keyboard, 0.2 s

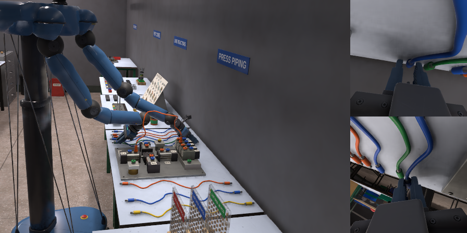R -282 725 1831, -64 73 25, 23 50 -84, 12. L 173 738 1949, 75 64 18, -24 0 97, 24. Base. Camera 1559, 2 29 96, 100 -7 0

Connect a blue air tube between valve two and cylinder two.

R> x12 L> f1
